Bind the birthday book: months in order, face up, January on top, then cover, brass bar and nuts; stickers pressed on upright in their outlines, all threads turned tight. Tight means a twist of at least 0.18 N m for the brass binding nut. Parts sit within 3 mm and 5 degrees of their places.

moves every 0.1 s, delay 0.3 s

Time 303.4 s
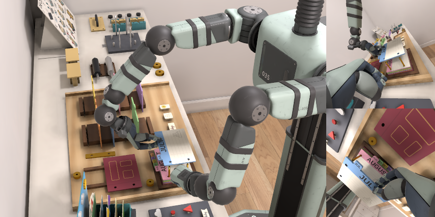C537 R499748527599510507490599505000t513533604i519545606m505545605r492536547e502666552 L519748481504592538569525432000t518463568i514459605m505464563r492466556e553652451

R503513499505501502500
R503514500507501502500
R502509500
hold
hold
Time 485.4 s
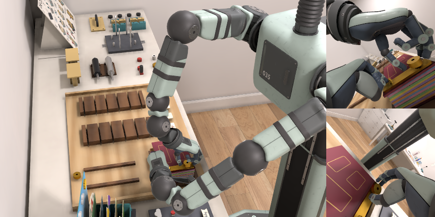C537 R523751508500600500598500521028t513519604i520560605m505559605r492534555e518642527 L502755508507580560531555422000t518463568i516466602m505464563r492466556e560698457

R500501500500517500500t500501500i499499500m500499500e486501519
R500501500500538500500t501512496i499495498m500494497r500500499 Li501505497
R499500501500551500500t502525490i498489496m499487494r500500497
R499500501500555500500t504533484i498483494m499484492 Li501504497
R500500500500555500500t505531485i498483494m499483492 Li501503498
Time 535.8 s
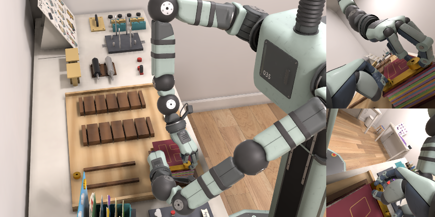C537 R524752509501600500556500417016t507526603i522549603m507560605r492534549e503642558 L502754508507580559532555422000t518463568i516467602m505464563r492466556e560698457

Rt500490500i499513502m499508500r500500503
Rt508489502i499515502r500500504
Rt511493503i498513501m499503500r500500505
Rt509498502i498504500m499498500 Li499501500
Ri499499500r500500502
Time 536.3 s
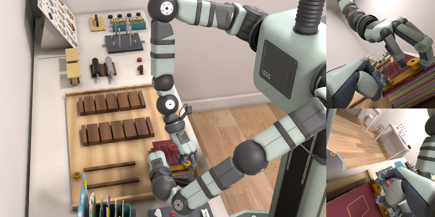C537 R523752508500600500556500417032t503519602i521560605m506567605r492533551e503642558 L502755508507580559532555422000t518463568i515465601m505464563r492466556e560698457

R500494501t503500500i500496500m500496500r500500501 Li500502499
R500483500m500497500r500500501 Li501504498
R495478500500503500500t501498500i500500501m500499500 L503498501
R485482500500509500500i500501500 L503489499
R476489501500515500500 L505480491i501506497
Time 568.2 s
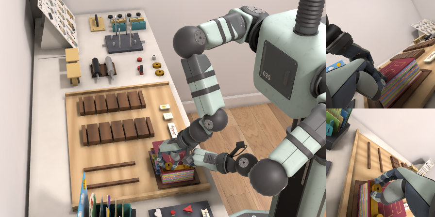C537 R508752505500600500423500564018t513524604i520553605m505555605r492536547e523652518 L526755513454575546584554497000t518463568i514458605m505464563r492466556e568697440

R501499502500493500500t500499500m500501500
R501499501500466500500t500499500i500501500
R501500501500449500500t500499500i500501500m500501500e500484503
R501499501500445500500t500499500i500502500m500502500e493487509
R501499501500445500500t499496500i500505500m500505500e485491516
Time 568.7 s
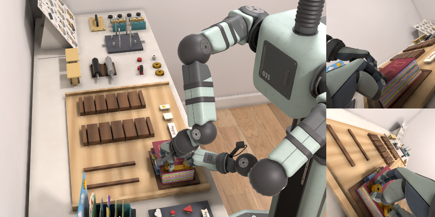C537 R508752505500600500450500587020t513522605i520554605m505556606r492536547e526651516 L526755513454575547584554497000t518463568i514457605m505464563r492466556e568698440

R501500500500446500500t499495500i500506500r500499504
R501500500500449500500t500497500r500498505e485488520
R501499500500455500500r500498507
R501499501500458500500
R501499502500462500500r500500503
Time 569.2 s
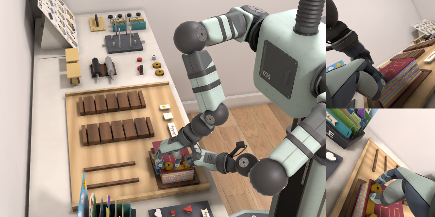C537 R508752505500600500400500503030t512518605i520559605m505561606r492535549e520644523 L526755513454575546584554497000t518463568i514457605m505464563r492466556e568697440

R500499502499466500500r500500502 Li500497500
R500500501500468500500 Li500497500
R500500501500467500500 Li500497500
R501499500500464499500 Li499497500
R500498500499462500500 Li499497500
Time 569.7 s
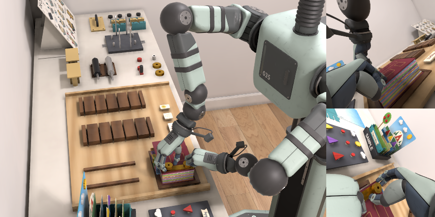C537 R509752505500600500423500436031t513517605i520561605m505561606r492534555e510638541 L526755513454575546584554497000t518463568i514457605m505464563r492466556e568697440

R500499500499458500500e492504520 Li499497500
R501500500500452500500 Li499497500
R501499500500446500500 Li499497500
R501499500500444500500 Li499497500
R501500501500444500500 Li499497500
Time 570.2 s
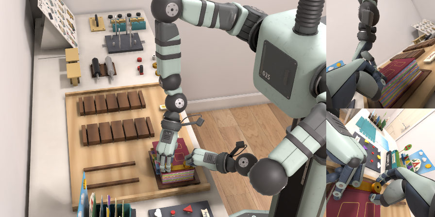C537 R509752505500600500494500400031t513517605i520561605m505561606r492533555e506639553 L526755513454575546584554497000t518463568i514458605m505464563r492466556e568697440

R502500501501445500500 Li499497500
R502499500501446500500 Li499497500
R502499500501446499500 Li499497500
R502499501501445499500
R501500501500446500500
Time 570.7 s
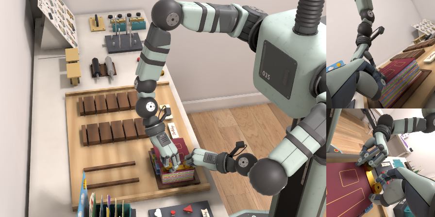C537 R508752505499600500577500436031t513517605i520561605m505561606r492533555e508644541 L526755513454575546584554497000t518463568i514458605m505464563r492466556e568697440

R501499500500458500500
R502499500500480500500
R501500501500495500500
hold
hold
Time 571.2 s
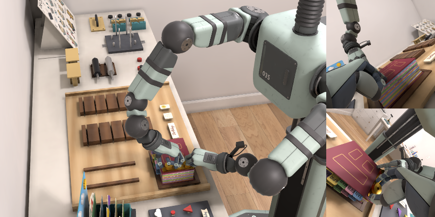C537 R508751505500600500598500520031t513517605i520561605m505561606r492533555e515651527 L526755513454575546584554497000t518463568i514458605m505464563r492466556e568698440

R501499501t500504500i500497500m500496500
R501499502t500506500i500496500m500494500 Li499497500
R500499502500501500500
R500499501500505500500t500505500i500496500m500495500
R501500501500524500500t500500499i500498500m500499499 Li499497500
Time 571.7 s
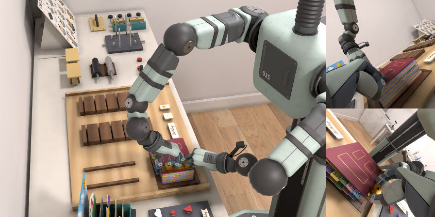C537 R508752506500600500598500521026t513520605i520559605m505558606r492533555e515651527 L526755513454575546584554497000t518463568i514458605m505464563r492466556e568698440

R501501501500544500500t501513496i499495499m500492497r500500499
R501500502500553500500t503526490i498489497m499487494r500500497e481485537
R501499501500555500500t504534484i498485494m499483492
R501499501500555500500t503524490i498490496m499485493
R501499500500554501500i498490496m500484493r500500498
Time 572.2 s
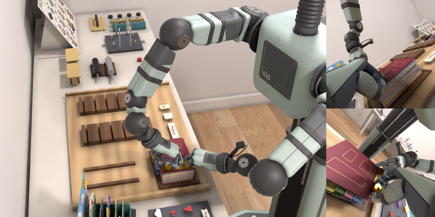C537 R508752506500600500594500467017t513525604i520554605m505556605r492534554e509647538 L526755513454575546584554497000t518463568i514458605m505464563r492466556e568697440

R500499500500554501500t502519492i498492497m500485494r500500498
R499499500499554501500t502520492i499491497r500500498
R499499500500554501500 Li499497500
R499499500500553501500t501520493r500500498
R498499500500548501500t500518494i499492498m499486495r500500498
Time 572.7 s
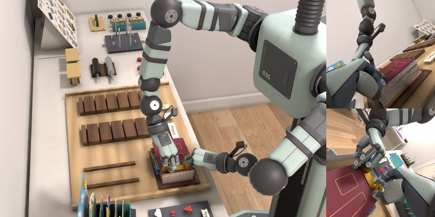C537 R509752505500600500520500402016t514527603i520554604m505556605r492534551e505640552 L526755513454575546584554497000t518463568i514458605m505464563r492466556e568697440

R498500501500541501500t500516494m499487495
R498500501500538501500t500516495i499493498r500501498
R498500501500536501500t499514495i498494498m500490496
R499500501500533500500t498513496
R499500501501533500500t498512496i499495498r500501499
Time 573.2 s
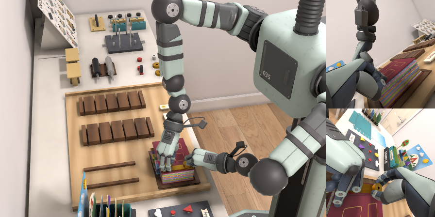C537 R509752505501600500439500421016t514526604i520554605m505556605r492534549e508638546 L526755513453575546584554497000t518463568i514457605m505464563r492466556e568697440

R498500501501535501500
R498499501500539501500t499514496
R499499502500543501500t499516495i499495499m499490496r499501500
R499499502500547501500
R498499503500552501500t500513496i499497500m499491497
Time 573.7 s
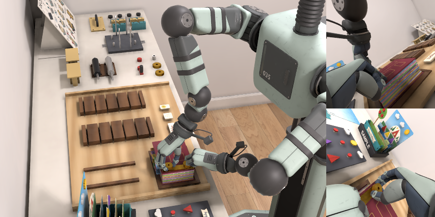C537 R509752504501600500403501475017t513525604i520553604m506555605r492535547e517643528 L526755513454575546584554497000t518463568i514457605m505464563r492466556e568697440

R499499503500555500500
R499499504501555500500t500514496i499497499e509515488
R499500504501555500500t500515495e510513488
R500499503500550500500t500511497m500494498e507511492
R501499503500530500500t500503499i500499500m500498499
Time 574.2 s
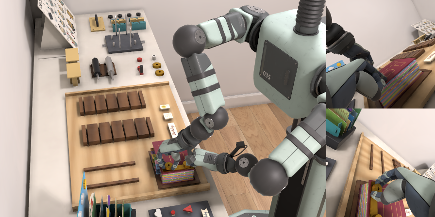C537 R508752504500600499418501557017t513525604i520553605m505555605r491536547e523651519 L526755513454575547584554497000t518463568i514457605m505464563r492466556e568697440

R501499503500504500500t500499500i500501500m500501500
R501499502500476500500
R501499501500454500500i500502500m500501500
R501500501500446500500t499500500m500502500e500481504
R501500502500444499500t498498500i500504501m500504500e489488513
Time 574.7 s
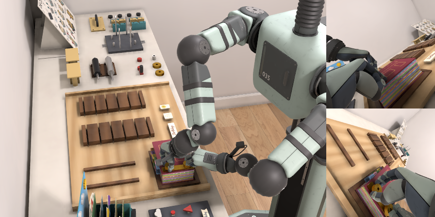C537 R508752505500600500456500590020t514522605i520554605m505555606r491536547e525653516 L526755513454575547584554497000t518463568i514458605m505464563r492466556e568698440

R501500501500444499500t498496500i500506501m500505500r500499503e480493521
R501500500500446500500t498495499i500505500r500499504
R501499501499452500500t499497500r501499504
R501499501499456500500t500499500r501499505
R501499501500461500500e477489537
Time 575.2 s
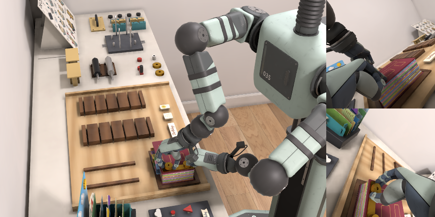C537 R508752505501600500401500511028t513519605i520559606m505560606r491535548e520645523 L526755513454575546584554497000t518463568i514457605m505464563r492466556e568698440

R501500502500465500500r500499504
R500500502500467500500
R500499501500467500500
R501499500500465500500
R501499500500463500500
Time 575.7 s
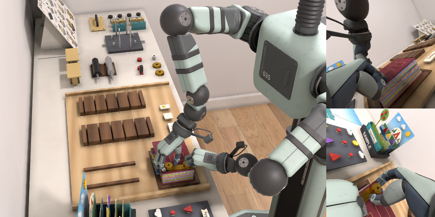C537 R509752505500600500424501435031t512517605i520561605m505561606r492534555e510639541 L526755513454575546584554497000t518463568i514458605m505464563r492466556e568698440

R501499500500460500500
R500499500499453500500
R501499500499447499500
R501499501500445500500
R501500501500445500500
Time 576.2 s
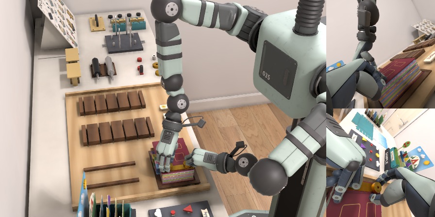C537 R509752505500600501477501403031t512517605i520561605m505561606r492534556e505639553 L526755513454575546584554497000t518463568i514458605m505464563r492466556e568698440

R502500500500445500500
R502499501501446500500
R502499501501446500500
R501499500501446500500
R501500500501446500500
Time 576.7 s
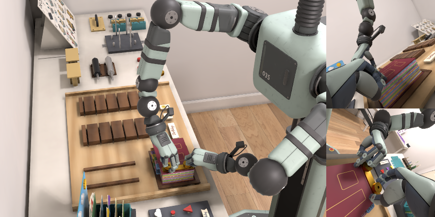C537 R508752506499600499572500431031t512517605i520561605m505561606r492534556e507644544 L526755513454575546584554497000t518463568i514458605m505464563r492466556e568698440

R502500500500451500500
R502499501500470499500
R501499501
hold
hold
